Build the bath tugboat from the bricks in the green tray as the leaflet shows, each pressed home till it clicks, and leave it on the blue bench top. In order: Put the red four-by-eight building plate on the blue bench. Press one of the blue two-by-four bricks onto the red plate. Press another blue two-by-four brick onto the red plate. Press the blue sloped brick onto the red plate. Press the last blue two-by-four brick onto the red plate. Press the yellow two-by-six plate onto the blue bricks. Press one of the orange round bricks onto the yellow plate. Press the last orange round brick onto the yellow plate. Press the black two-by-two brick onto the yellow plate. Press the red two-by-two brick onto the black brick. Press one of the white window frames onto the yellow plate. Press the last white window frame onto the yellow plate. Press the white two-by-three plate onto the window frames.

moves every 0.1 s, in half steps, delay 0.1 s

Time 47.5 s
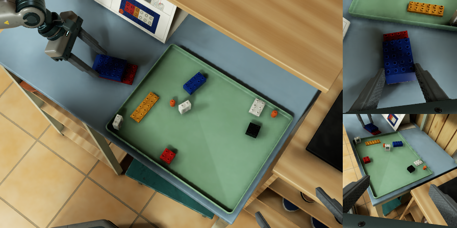C570 R557728283472565571593500536128e562736170 L443782393550586487474500404065e330713375

hold
hold
L498482501
L500454500
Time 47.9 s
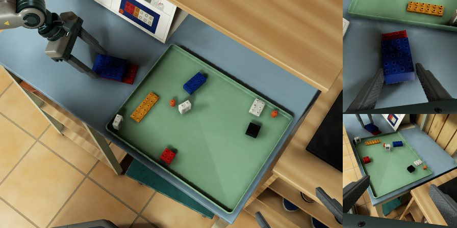C570 R557728283472565571593500536128e562736170 L443782392549586487474500404068e330713375

L520434495499506496500
L554430485497514492500
L590442479496522489500e573494527
L615464472495526487500e598506531
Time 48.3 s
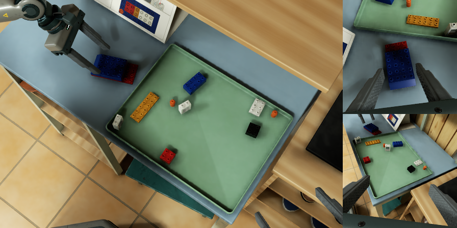C570 R557727283472565571593500536128e562736170 L448772391551584484469500405068e331711376

L627482470495528485500e610516529
L630492466493528486500
L628494467493528486500
L628494467493528486500
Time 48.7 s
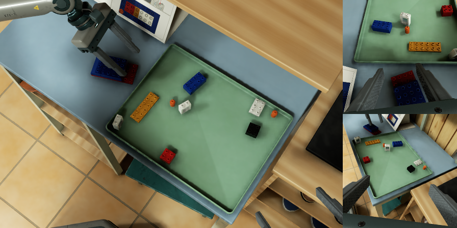C570 R557728283472565571593500536128e562736170 L470769387554579472454499411068e349712381

L628496467493528486500
L628498467490526484500
L625500469491526486500
L621502470491524486500
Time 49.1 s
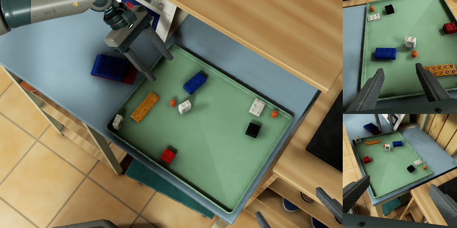C570 R557728283472565571593500536128e562736170 L492768381554573458440499420068e371718382

L606508471492524488500
L591518474492520490500
L564528482495516491500
L538534489496510495500
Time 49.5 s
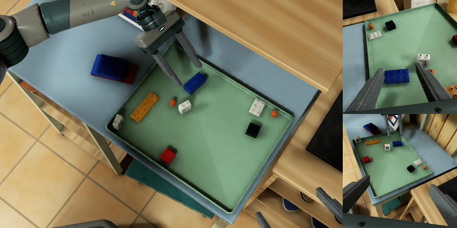C570 R558728283472565571593500536128e562736169 L510771377552567447429499430068e395723379

L517528494499506496500
L505516496
hold
L497500499
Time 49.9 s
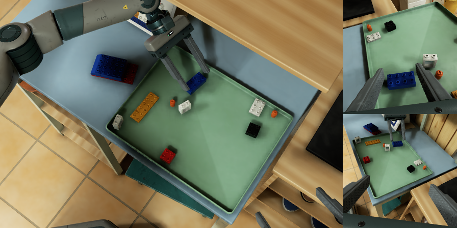C570 R557728283472565571593500536128e562736169 L514775376551566444426500432068e403726375

hold
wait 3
L496498501
hold
hold
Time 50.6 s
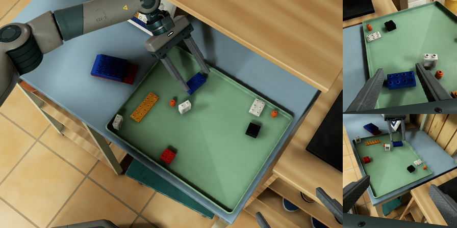C570 R557728283472565571593500536128e562736169 L514775376551566445426500432068e403726375

hold
L497512499500500500509
L497528499
L496538501
L496534501
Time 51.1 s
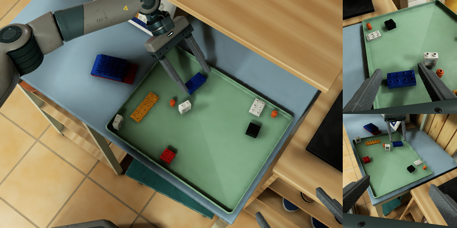C570 R557728283472565571593500536128e562736169 L514777376551566444426500432077e403727375

L496520501
hold
hold
hold
